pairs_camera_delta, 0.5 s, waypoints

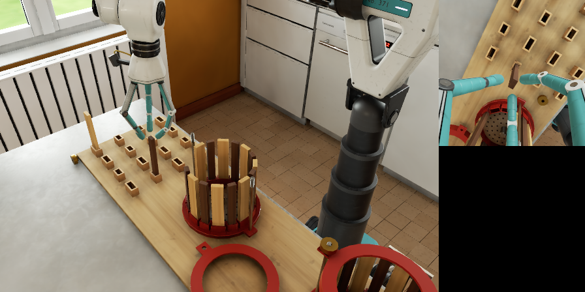R -168 -33 954, -6 82 57, 78 -32 54, 28, tips 0 -21 199, 17 10 199, -18 11 199. Base. Camera 1635, -2 -78 -62

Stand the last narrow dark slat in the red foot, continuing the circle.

position x=+8 y=+14 z=+19 rotation rx=+0.0 ry=-0.3 rz=-0.4 grip=-7 thumb thumb_x=+0 thumb_y=+4 thumb_z=+0 index index_x=-4 index_y=-2 index_z=+0 middle middle_x=+3 middle_y=-2 middle_z=+0 | base forward=+0 left=+0 turn_left=+0.0
